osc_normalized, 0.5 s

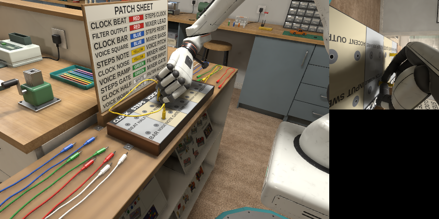R 582 -21 51, 55 45 -71, -64 77 -1, 0, tips 23 53 154, 26 78 158, 9 64 89, -15 61 80, -32 59 72. Base. Camera 234 579 421, 40 -76 -51, -87 -50 6

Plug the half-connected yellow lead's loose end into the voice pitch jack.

[0.000, 0.000, 0.009, 0.000, 0.000, 0.000, 0.98, -0.030, -0.131, 0.059, -0.030, 0.138, 0.072, 0.000, 0.000, 0.000, 0.000, 0.000, 0.000, 0.000, 0.000, 0.000, 0.000, 0.000, 0.000]
